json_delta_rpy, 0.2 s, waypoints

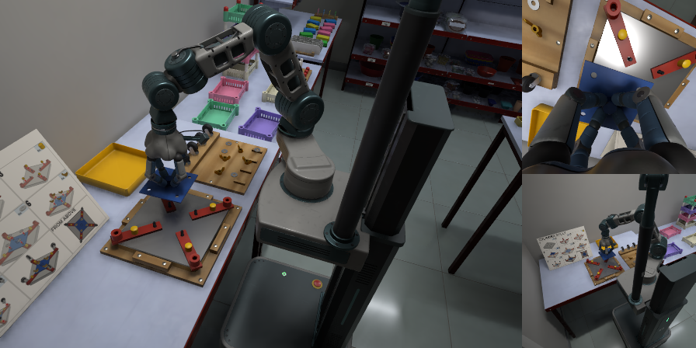R 424 140 121, 0 0 -100, 41 91 0, 19, tips 0 -18 156, 19 0 156, 0 20 156, -18 0 157. Base. Camera 23 777 754, 17 -75 -63, -95 -29 9

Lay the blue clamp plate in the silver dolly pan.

{"arm": {"position": {"x": -38.8, "y": 59.3, "z": -46.0}, "rotation": {"roll": 0.3, "pitch": 0.2, "yaw": -0.3}, "grip": 0.03, "thumb": {"thumb_x": 0.0, "thumb_y": 25.0, "thumb_z": -15.9}, "index": {"index_x": -38.4, "index_y": 0.0, "index_z": -29.0}, "middle": {"middle_x": 0.0, "middle_y": -38.6, "middle_z": -28.1}, "ring": {"ring_x": 38.4, "ring_y": 0.0, "ring_z": -28.9}}, "base": {"forward": -0.1, "left": 0.0, "turn_left": 0.0}}
